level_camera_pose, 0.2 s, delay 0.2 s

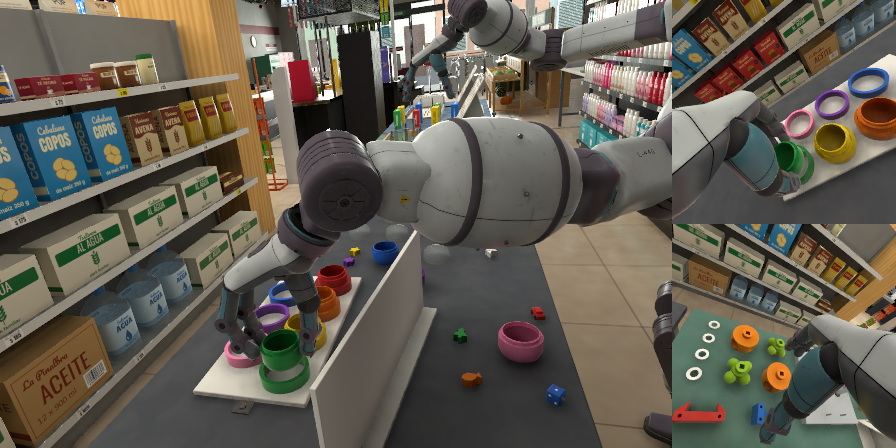R 266 130 1364, 0 100 0, -81 0 59, 119, tips 21 -14 152, 30 130 154, 6 130 155. L -118 337 482, 0 100 -1, 96 0 -27, 51, tips 21 -18 154, 30 -89 155, 6 -89 155. Base. Camera 402, -4 35 94, 99 12 0
R567533591500600500419500559119t500500500i500500500m500500500 L470584370500600499596500473051t500500500i500500500m500500500 B500500500

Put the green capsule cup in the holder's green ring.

L470589370500600500596500472047t501497500i500503499
